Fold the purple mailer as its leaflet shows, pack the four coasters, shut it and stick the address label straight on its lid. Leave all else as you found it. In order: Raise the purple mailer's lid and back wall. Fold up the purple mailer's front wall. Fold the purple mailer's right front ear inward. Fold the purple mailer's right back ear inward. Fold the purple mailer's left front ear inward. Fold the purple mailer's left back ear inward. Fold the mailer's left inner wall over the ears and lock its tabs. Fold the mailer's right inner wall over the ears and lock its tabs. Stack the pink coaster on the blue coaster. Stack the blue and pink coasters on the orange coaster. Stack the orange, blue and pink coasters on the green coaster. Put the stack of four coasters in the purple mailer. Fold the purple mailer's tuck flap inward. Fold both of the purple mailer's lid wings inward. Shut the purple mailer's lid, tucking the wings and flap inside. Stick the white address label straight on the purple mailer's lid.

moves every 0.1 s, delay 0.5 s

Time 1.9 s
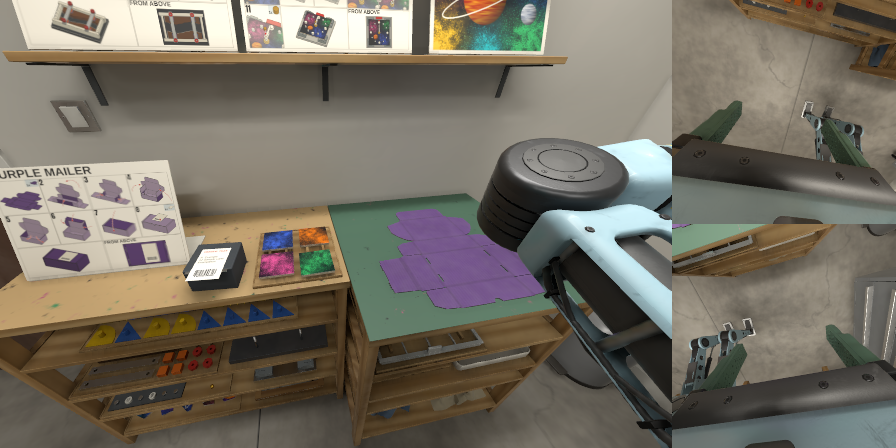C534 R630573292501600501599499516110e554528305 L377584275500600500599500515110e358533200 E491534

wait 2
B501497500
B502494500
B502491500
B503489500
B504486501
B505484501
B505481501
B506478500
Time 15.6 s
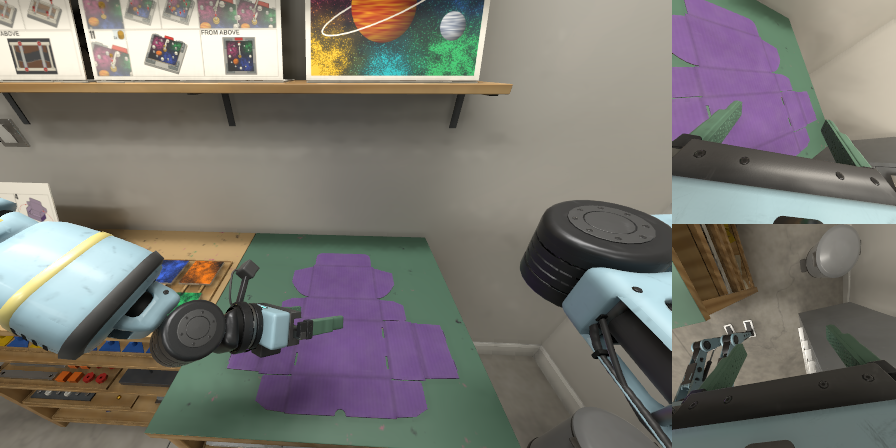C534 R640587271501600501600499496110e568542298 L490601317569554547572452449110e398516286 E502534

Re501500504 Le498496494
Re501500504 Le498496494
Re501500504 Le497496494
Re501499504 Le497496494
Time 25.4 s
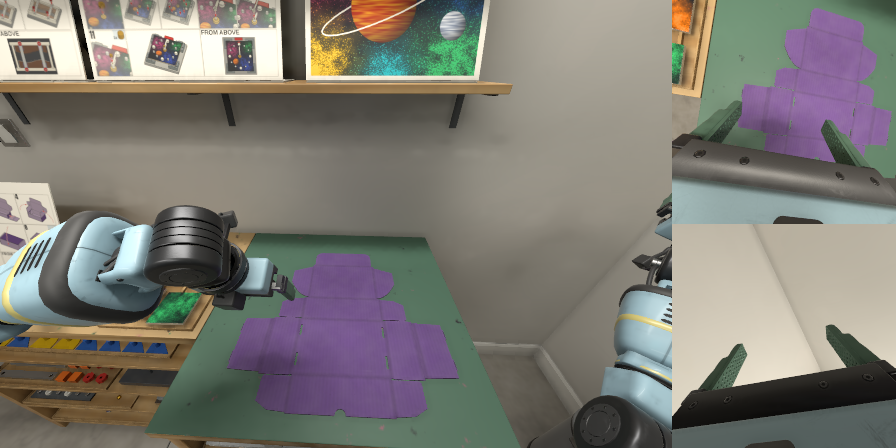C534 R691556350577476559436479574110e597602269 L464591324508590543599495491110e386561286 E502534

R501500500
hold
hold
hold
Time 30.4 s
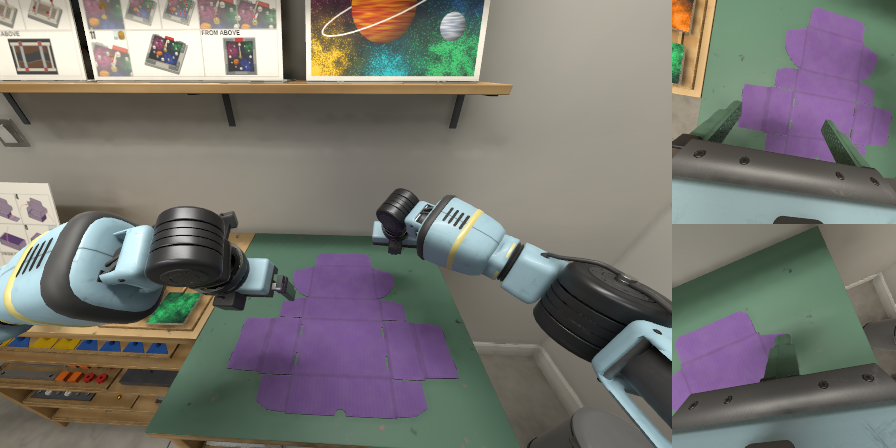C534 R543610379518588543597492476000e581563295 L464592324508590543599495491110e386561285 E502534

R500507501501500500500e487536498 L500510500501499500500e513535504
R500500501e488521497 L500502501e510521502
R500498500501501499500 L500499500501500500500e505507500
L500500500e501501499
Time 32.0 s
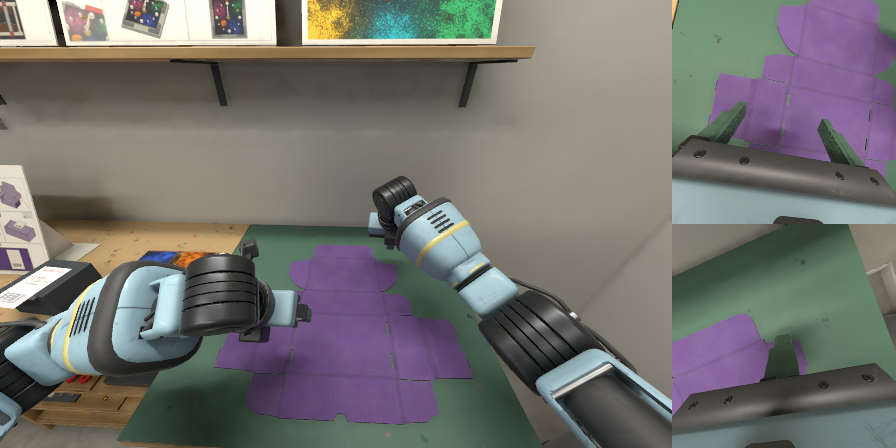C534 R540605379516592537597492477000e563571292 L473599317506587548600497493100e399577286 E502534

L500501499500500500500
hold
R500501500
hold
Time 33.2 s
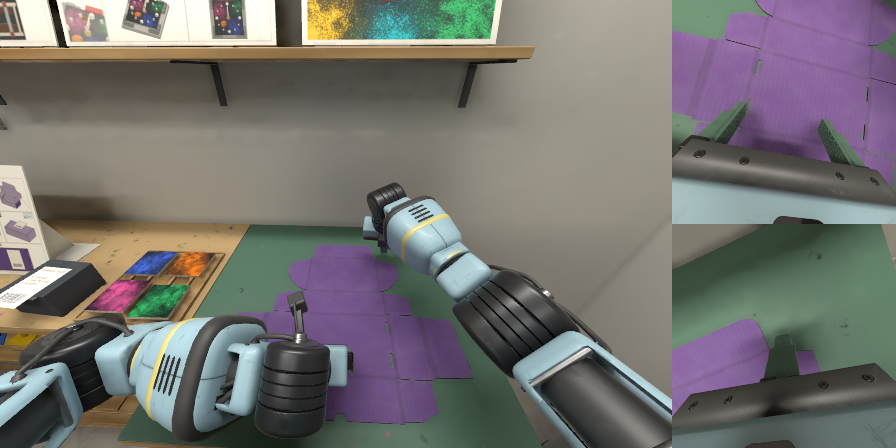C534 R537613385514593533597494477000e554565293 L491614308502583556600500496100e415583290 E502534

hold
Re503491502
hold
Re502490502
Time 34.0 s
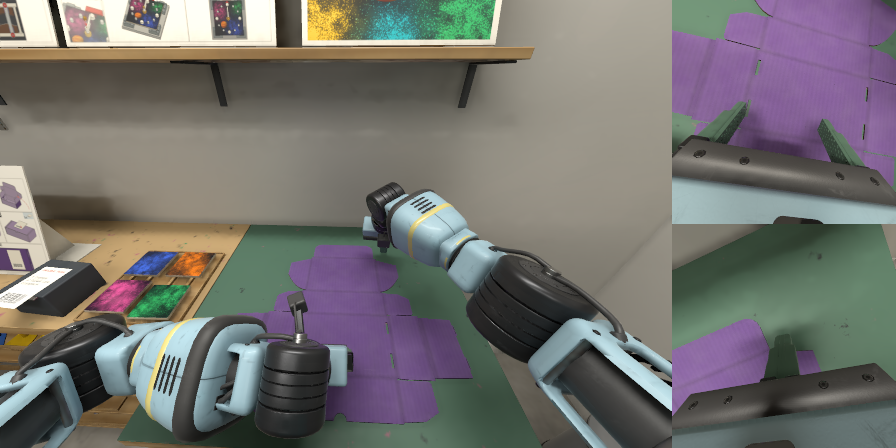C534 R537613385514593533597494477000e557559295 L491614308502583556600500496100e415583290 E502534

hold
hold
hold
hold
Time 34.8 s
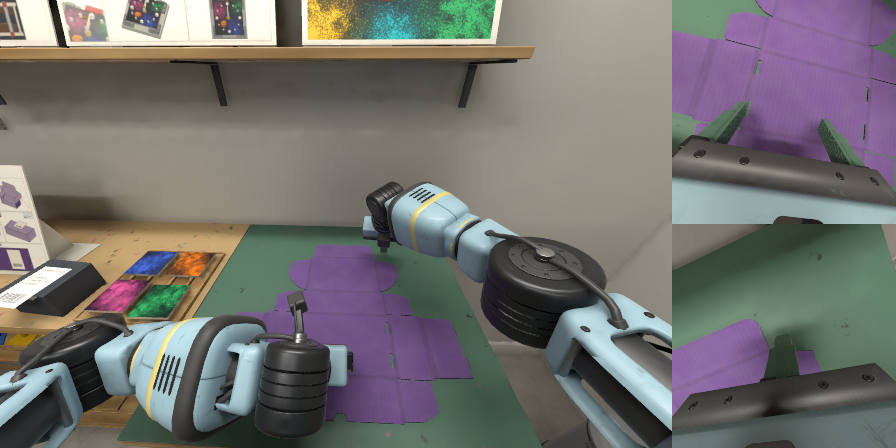C534 R537613385514593533597494477000e557553295 L490614308502583556600500496100e415583290 E502534

L500500500e500466511
Le502464510
Le503465508
Le504465507
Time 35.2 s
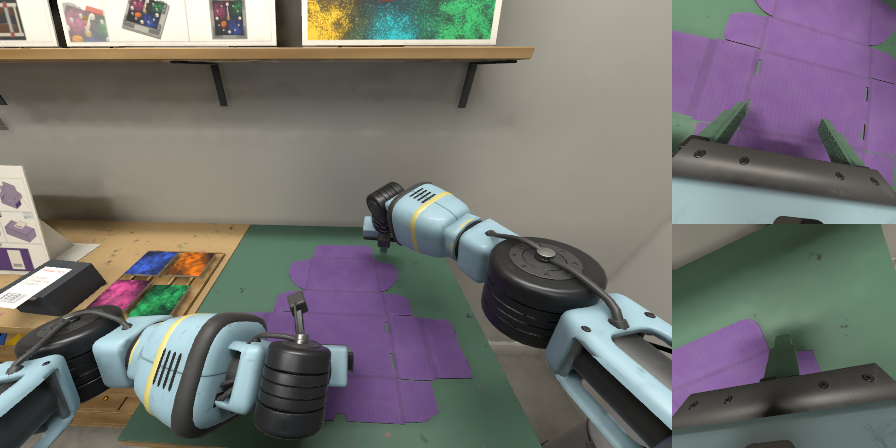C534 R537613385514593533597494477000e557553295 L491614308502583556600500496100e414580291 E502534

Le505464506
L501500499e507465505
Le510465503
Le508475501
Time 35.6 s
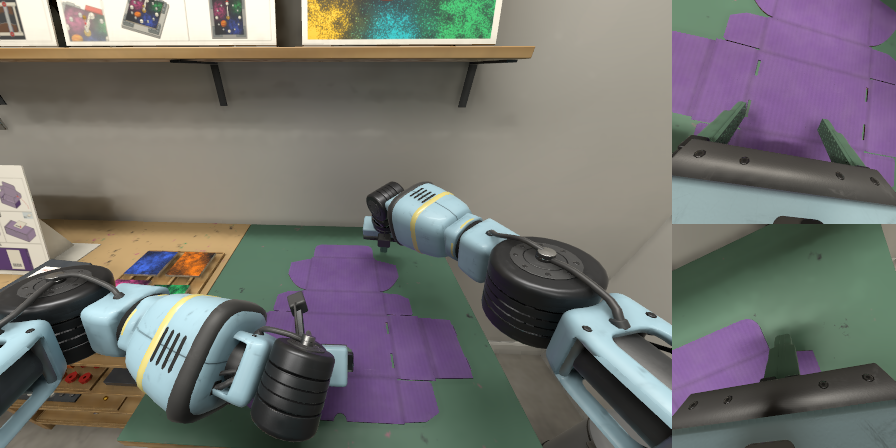C534 R537613385514593533597494477000e557553295 L490614308502583556600501496100e415565296 E502534

L500500500
L499501500
hold
hold
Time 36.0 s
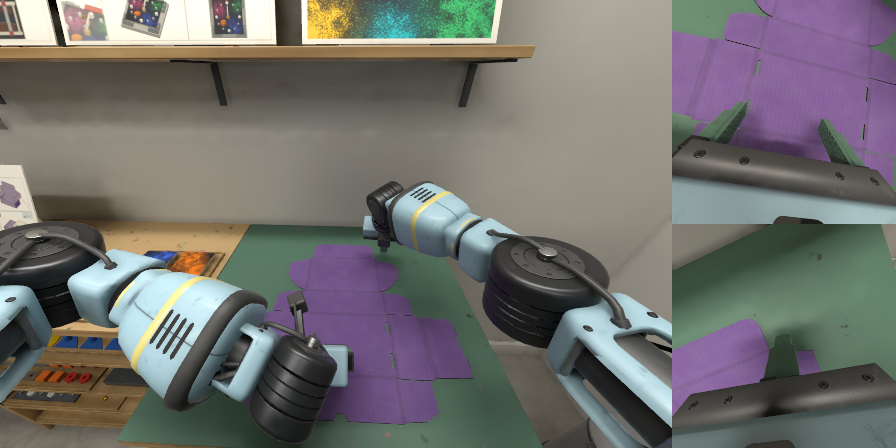C534 R537612385514593533597494477000e557553295 L491613308502583556600500496100e417549299 E502534

R501508498499500500500 L498507499
R502515497 L496514499
R502518498 L496516500
R501514500501500500500 L499512500e502505501
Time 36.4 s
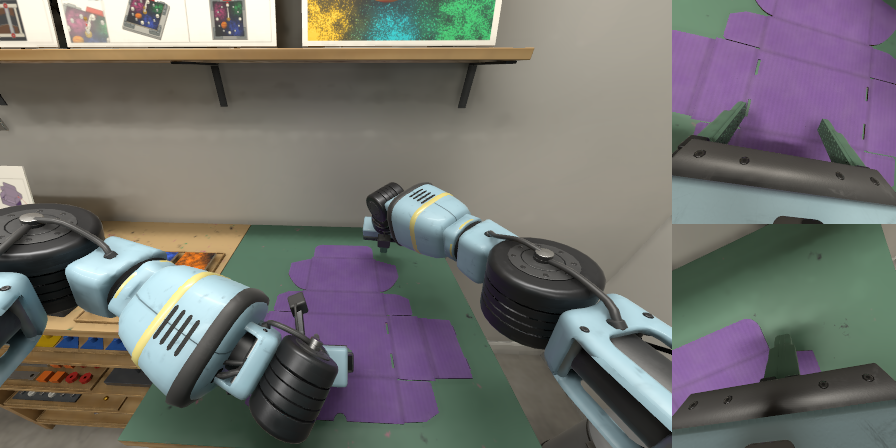C534 R537613385514593533597494477000e557553295 L490614308502583556600500496100e419544299 E502534

R500510500e501502500 L500509500
R500507500501500500500 L500506500
hold
hold
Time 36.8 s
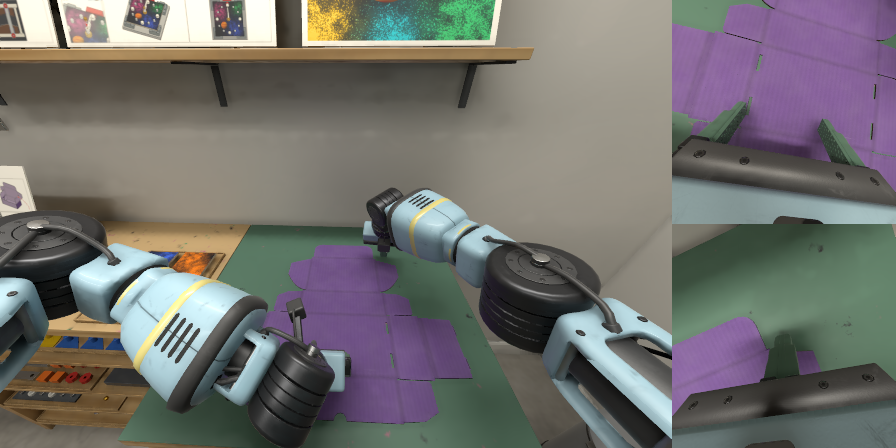C534 R537617384514594532597493477000e557555295 L489618308502583556600500496100e419546299 E502534

R500504498499500500500 L500508500
R500502496498500500500 L500511500
R500502493495500501500
R500502492494500502500
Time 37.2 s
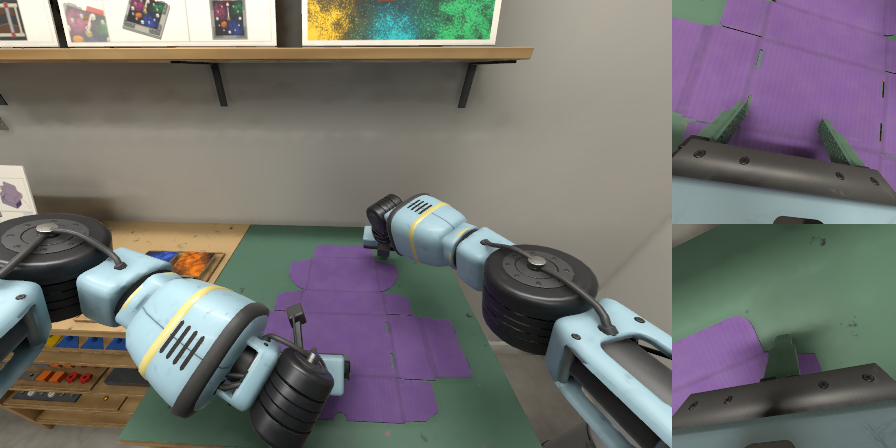C534 R537620385514593534597494477000e558556296 L489620308502582557600501496100e419547299 E502534

R500502493495500501500
R499502495497499501500
L500511501498499499500
R498502497498500500500
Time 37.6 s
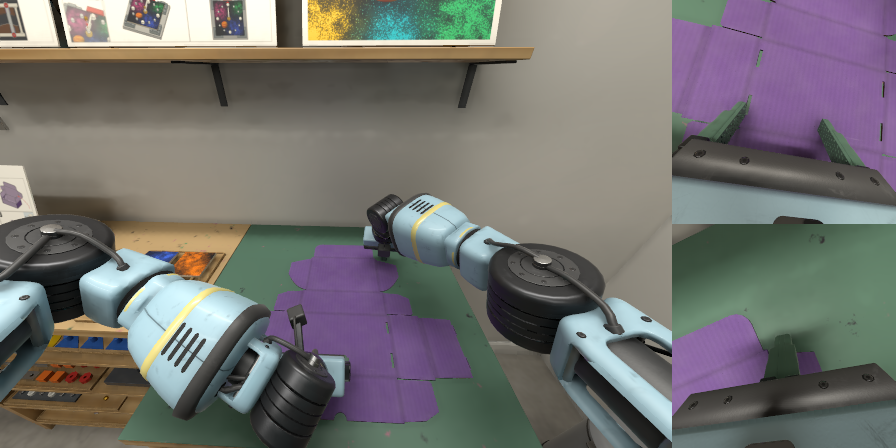C534 R537620383514593533597494477000e559556296 L489620308502582558600501496100e420548300 E502534

R498502497
hold
R498502497497499502500
R498501497495497513500
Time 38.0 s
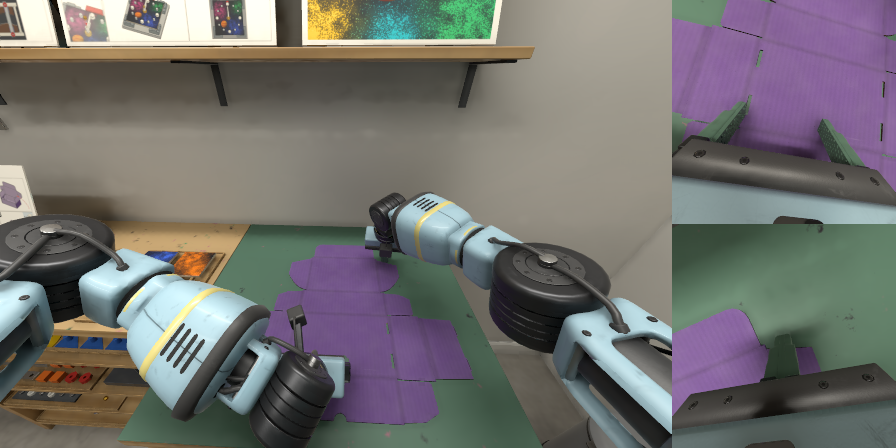C534 R538620381512595529597495478000e560555295 L489620308502582557600501495100e420548299 E502534

R498499497493495524500
R498496497494494528500 L500511501
R497494498496495528500
R497490498498498527500
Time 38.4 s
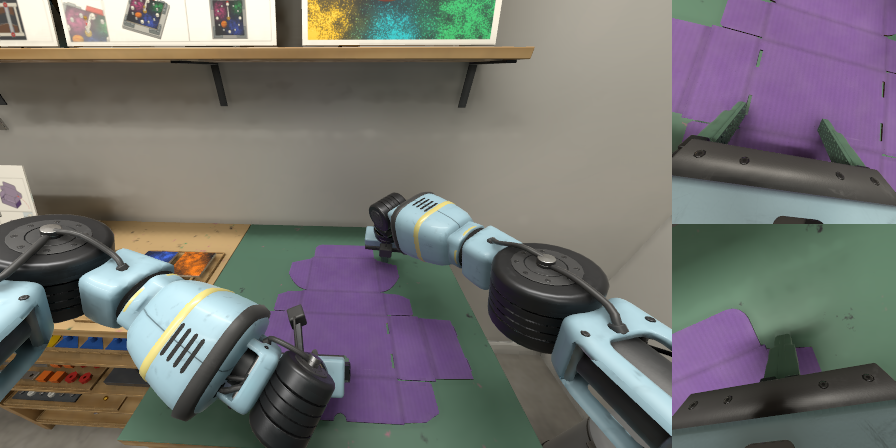C534 R538620382512595528597494477000e560555296 L489620308502582557600501495100e420548299 E502534

R497486497498501525500
R497482495493510520500
R498481494488517515500
R498477493492515509500e528491495
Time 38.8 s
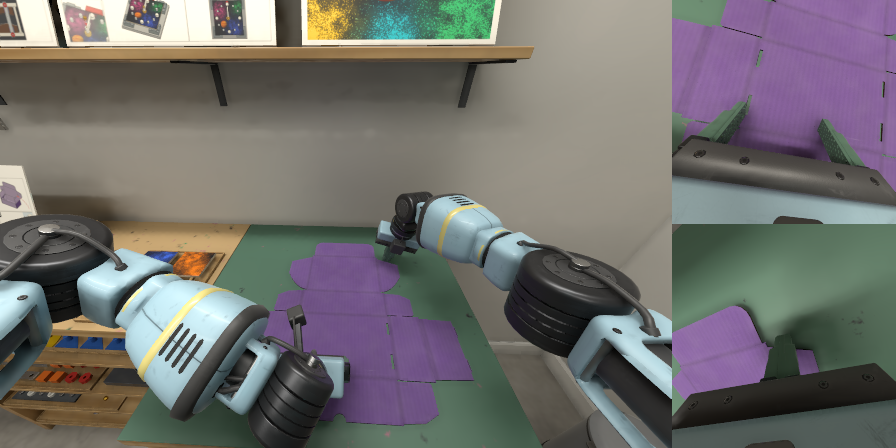C534 R538619381484596522596520482000e567557295 L489620308502582557600501494100e419547299 E502534

R498473491498509506500
R498469486494505505500
R498467480486503506500
R497466473481502506500
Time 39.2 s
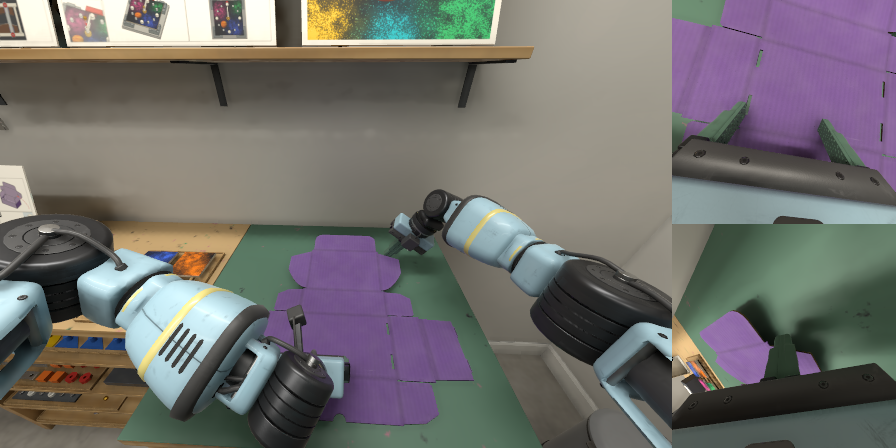C534 R538612380451585520580553472000e577560294 L489620308502582557600501494100e419547299 E502534

R497466467481500506500
R497469463485496505500e517487494
R496474463490493506500
R495491471492489509500
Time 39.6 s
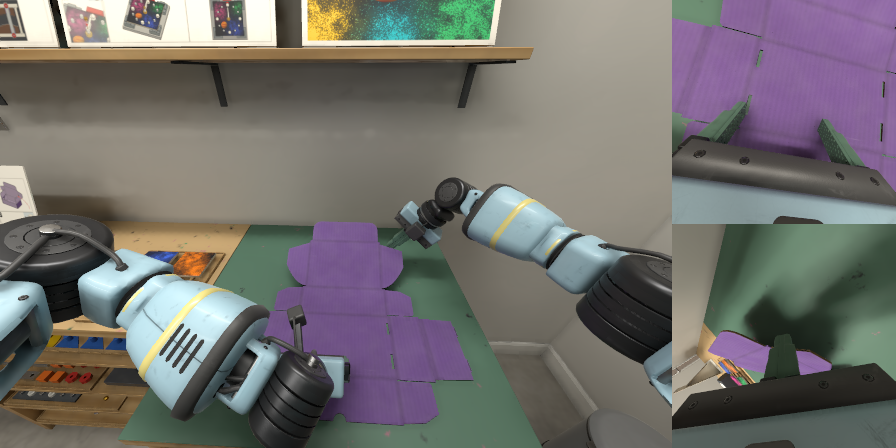C534 R538601375446582519570556456000e589556291 L489620308502582557600501494100e420548300 E502534

R492508480493486512500
R489523484495485514500
R487530484498486514500
R487533480503488511500
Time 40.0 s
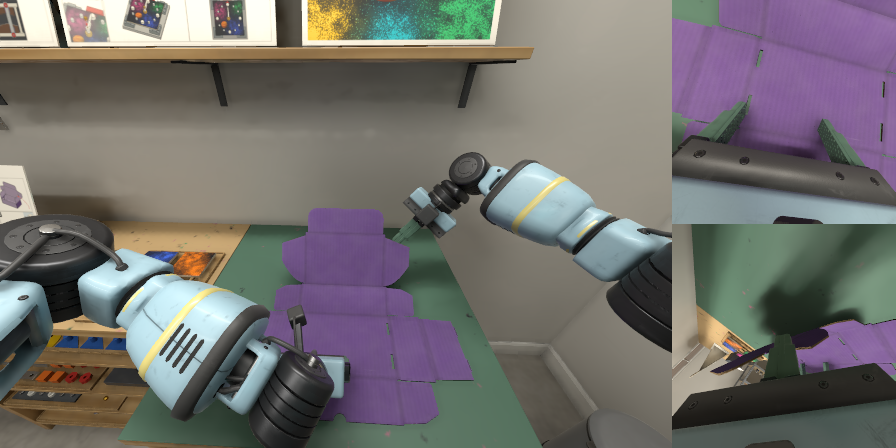C534 R537586361440580500567550445000e594550290 L489620308502582558600501495100e420547300 E502534

R488531476508489508500
R491521475512493503500e527514483
R493511474516496498500
R495505472518498496500
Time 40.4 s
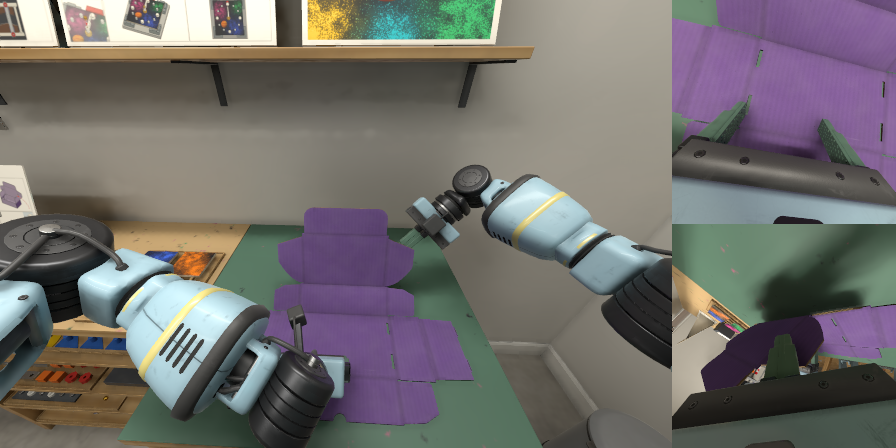C534 R534589353430569483567557453000e595556289 L489620308502582557600501495100e420547299 E502534

R497506469519499497500
R498508467520500497500
R499511469516500498500
R500514474509500499500e520501480
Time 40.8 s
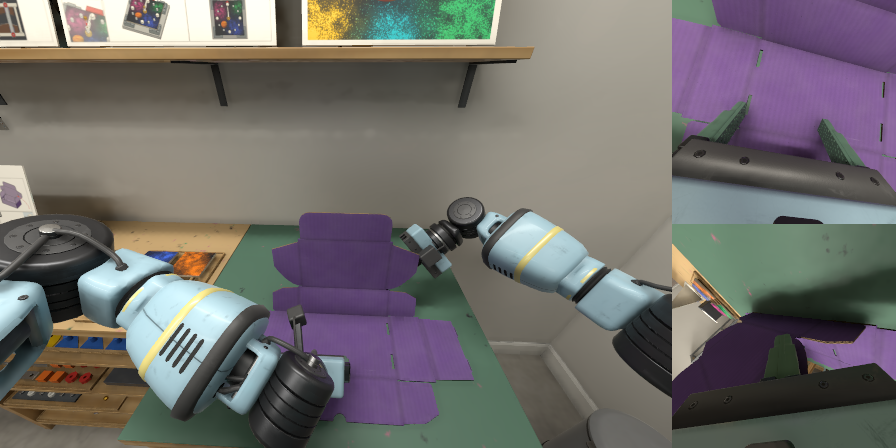C534 R529600343425563479566569470000e601566284 L489620308502582557600501495100e420548299 E502534

R500513483504500500500e512500488
R501510491
R501507495
hold
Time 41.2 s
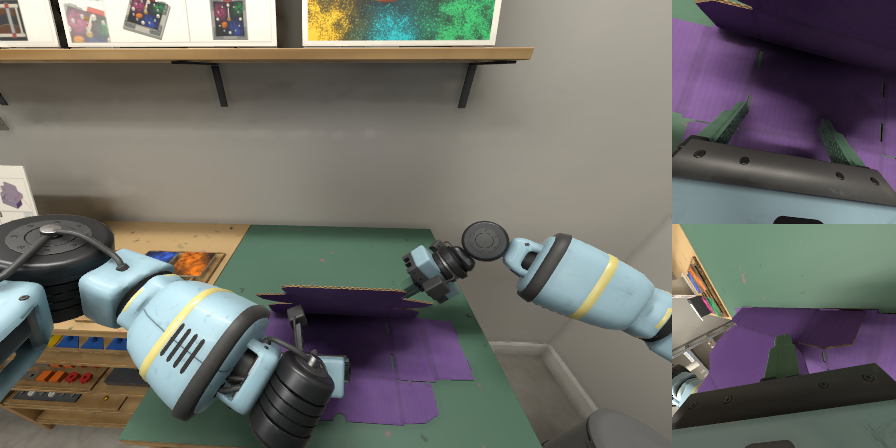C534 R528603328429570499570571493000e617566273 L489620308502582558600501495100e420548300 E502534

hold
hold
hold
R501503499
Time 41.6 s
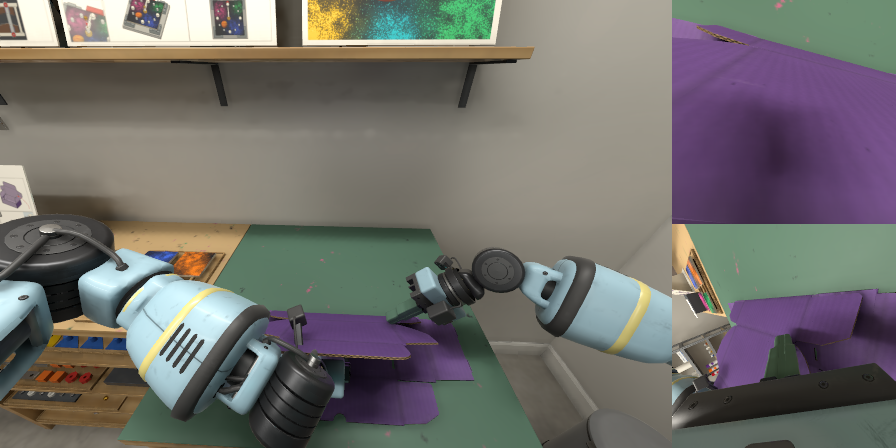C534 R527607322429570504570571498000e623567267 L489620308502582557600501495100e420548300 E502534

hold
hold
R503494508499499499536
R506485518497499499500
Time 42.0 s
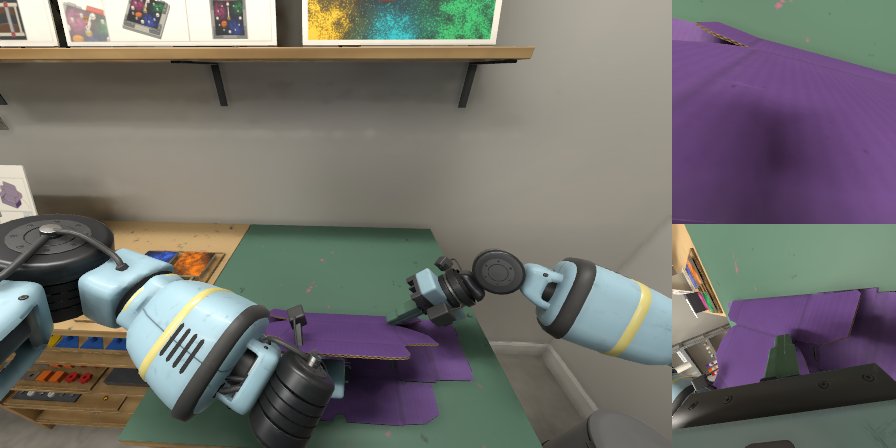C534 R527607322429570504570572498000e623567267 L490620308502582557600501494100e420548299 E502534

R509483529491500499500
R509486534485501500500
R510494536482501500500
R510499536482500500500
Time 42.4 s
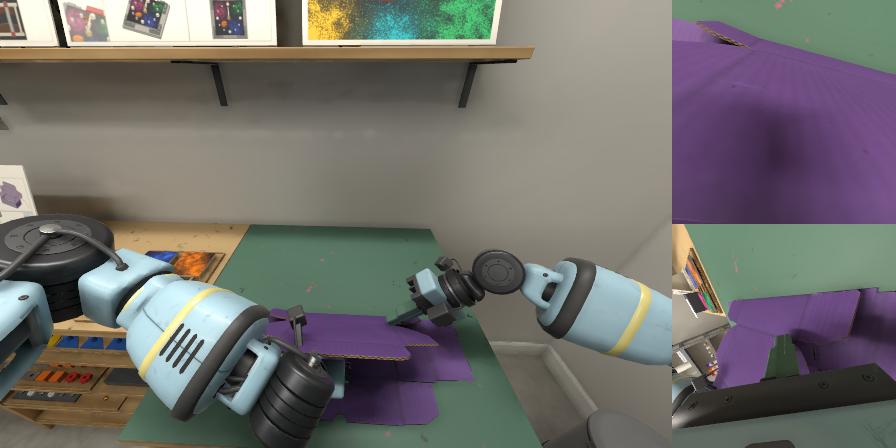C534 R527607322429570504570571498000e623567267 L489620308502582558600501494100e420548300 E502534

R511503532485500500500
R514508529489500500500
R518511527492500500500 L500510501
R527509519495500500500 L499504501
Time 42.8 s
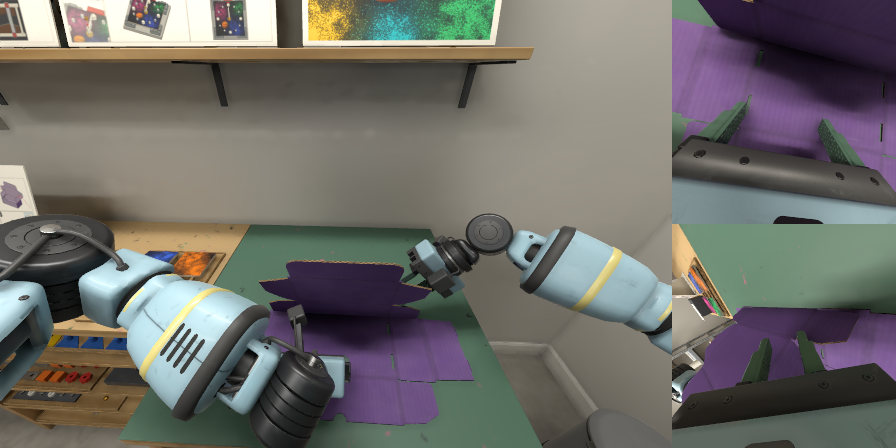C534 R531600333429570492570570487036e617565274 L490620308502582558600501494100e420548300 E502534

R535506509499500499500 L498498502497498499500
R529498495503500496500e522492490 L498495503497499499500
R516491481506499494500 L500493504497499499500
R509487474508498493500 L500493503497499500500
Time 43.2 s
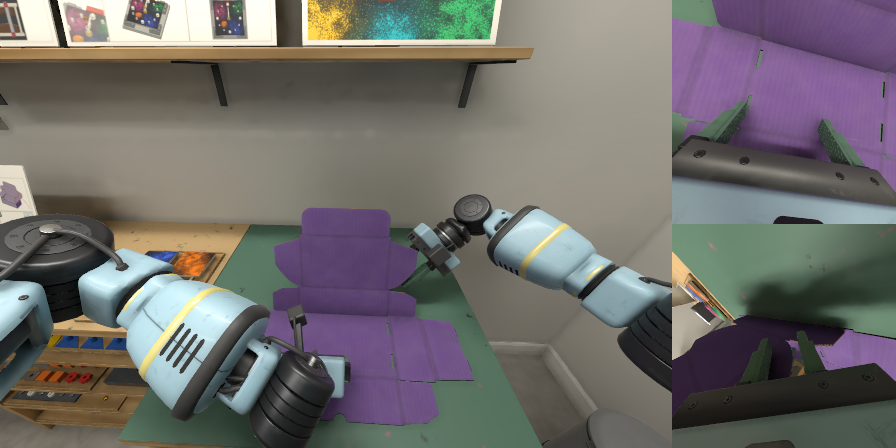C534 R536601346428566478570567473036e602565284 L489620308502582558600501495100e420548300 E502534

R506489471508498491500 L500495505495500500500
R503490465509497489500 L500496508493500500500
R497494460509497488500 L501496510492500500500
R489499456508497487500e522486482 L501497511491500500500e496493498
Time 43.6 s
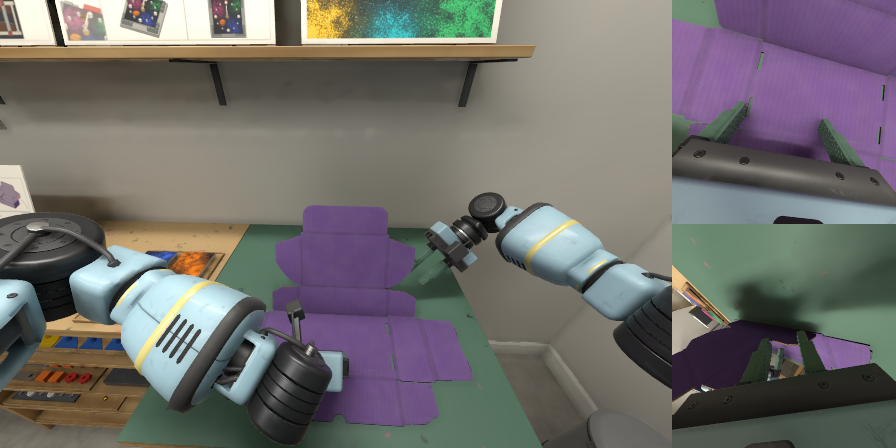C534 R547603348429567477571565472036e600563285 L489619308502583555600501496100e418547298 E502534

R482504454507497485500 L501497511490500500500
R478506454506498485500 L500497512490500500500
R476508455505498485500 L500499513490500500500
R475510456505498486500 L500500513491500500500
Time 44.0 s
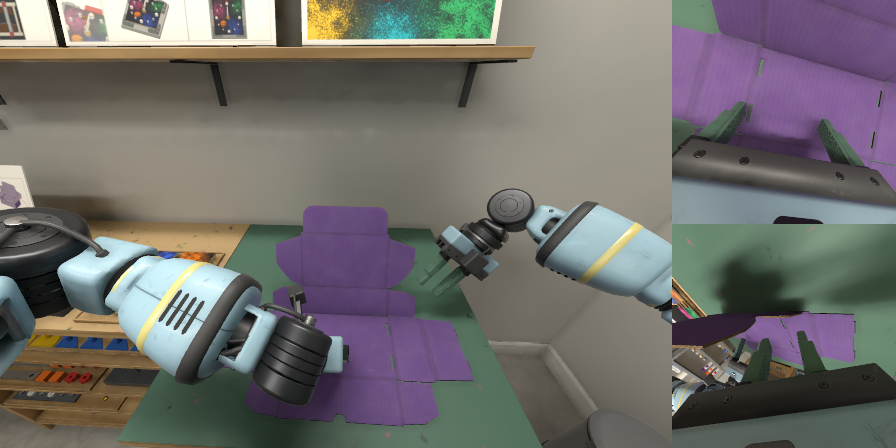C534 R550598333442580485581556484036e616559275 L489617311501588547600500496100e416545298 E502534

R474512457504499486500 L501501513491500500500
R471514459502500487500e475495523 L501502513490500500500
R469516462502501488500e468496527 L500502513490500501500
R468517463502502489500e461500529 L500502513490500501500
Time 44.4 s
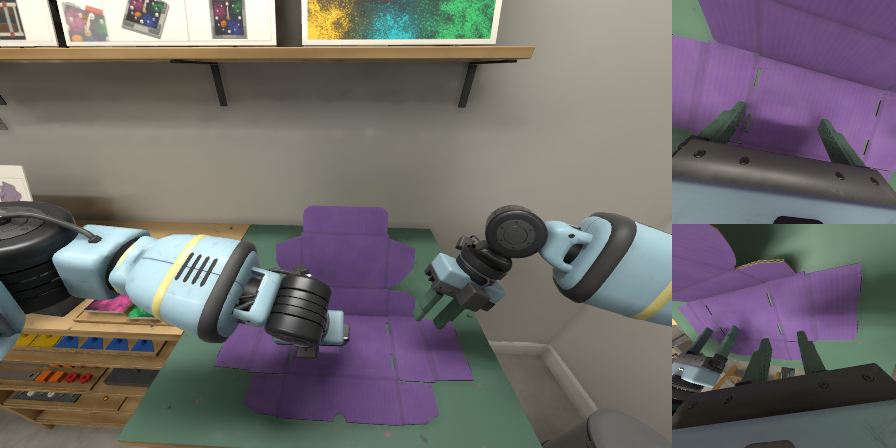C534 R542599313462592493592538492036e623554269 L489615316501594534600500496100e414542298 E502534

R469517462501502489500e454503529 L501501511492500500500
R469517462501502489500e446505528
R473514468502502491500e449505522 L500500502
R485508482501501495500e471503512 L499501500500500500500
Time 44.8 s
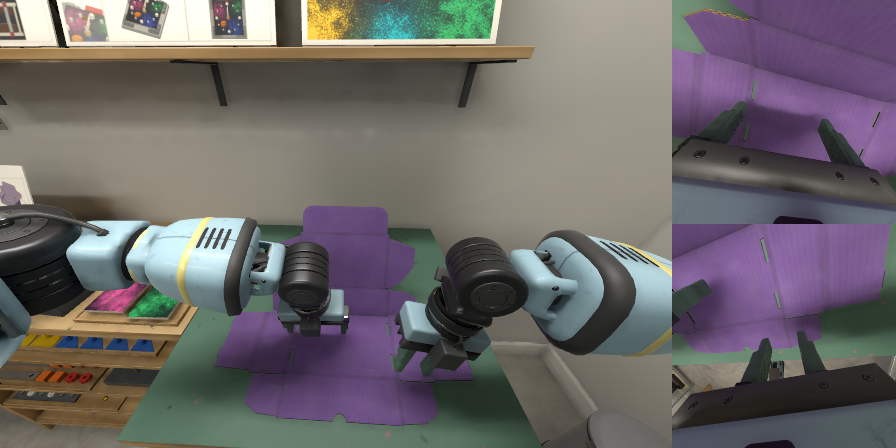C534 R530605295482598498598518494036e617552275 L489616322501598520600500496100e415543298 E502534

L500500500
hold
hold
hold
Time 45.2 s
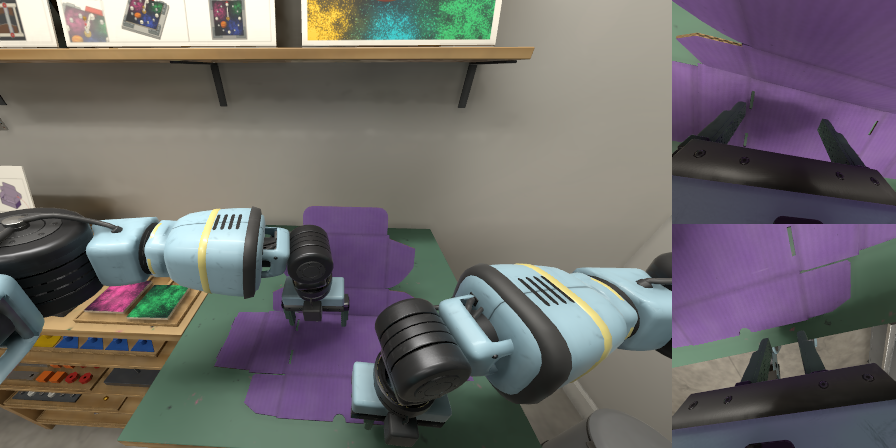C534 R517613280498600502600502492036e597553288 L490617325500599511600500496100e417545298 E502534

hold
R499500500 L499501500
R498500501
hold
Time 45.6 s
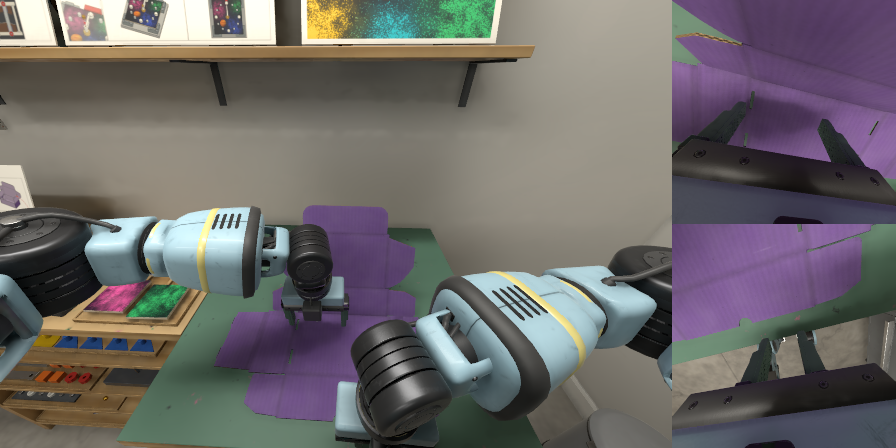C534 R515613277501600502600499491036e589553291 L489616325500599511600500496100e417545298 E502534

R500501500
hold
hold
R498506500 L501505500500501500500
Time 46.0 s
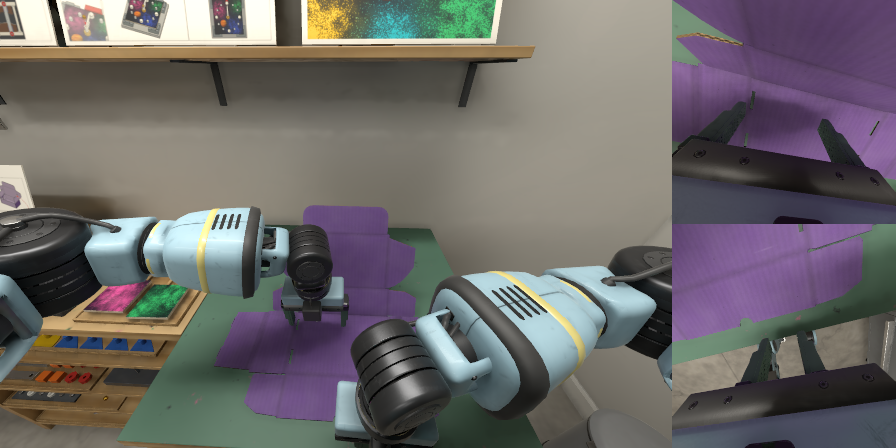C534 R514613277501600502600499491036e589553291 L489616325500599511600500496100e417545298 E502534

R496513500500501500500 L502511499
R496516500 L502513499500501500500
R499515500 L501511500
R500512500 L500509500
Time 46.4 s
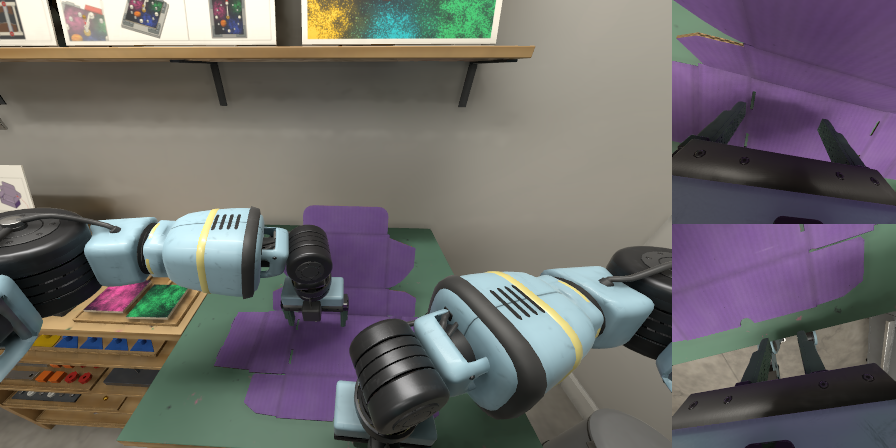C534 R514613277501600502600499491036e589553291 L489616325500599511600500496100e417545298 E502534

R500508501 L500508500e501501500
R500504501
L500507500
hold
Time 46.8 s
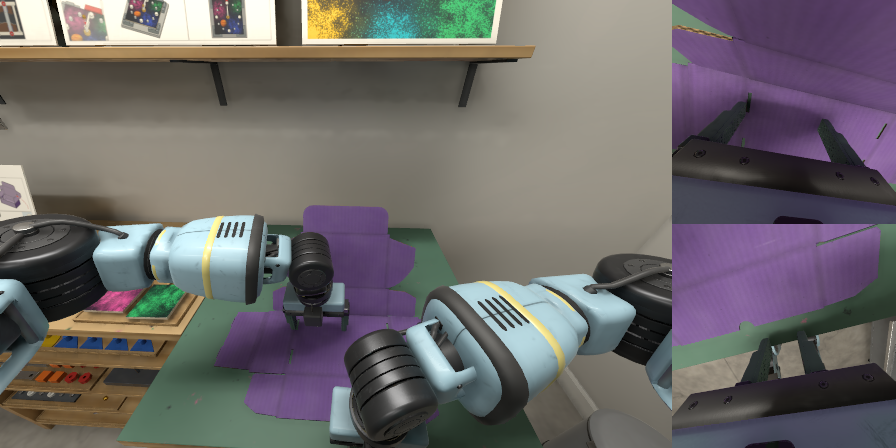C534 R513619277501600502600499490036e588556291 L490620325500599511600500495100e417547299 E502534

hold
R500503502 L500510500
R500503504 L500513500
R501503510 L500514500
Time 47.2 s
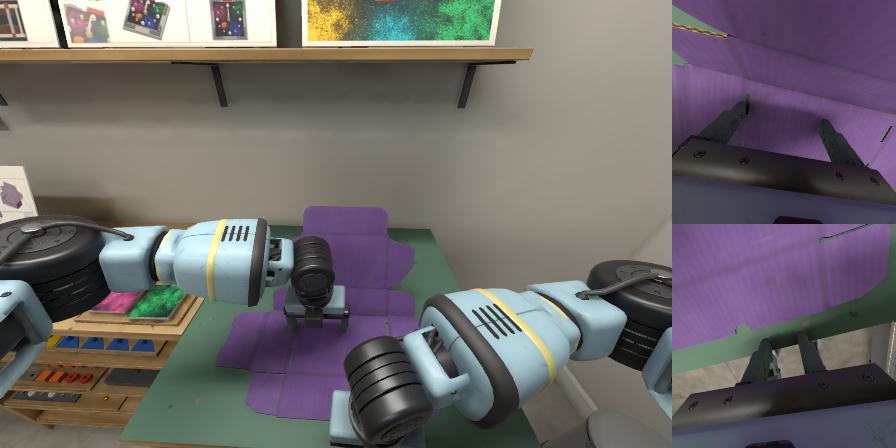C534 R513622278501600502600499490036e588558291 L490622326499599511600501495100e418547299 E502534

R501503515500500500500
R501503515
R501503511
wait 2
R500503506 L500516500
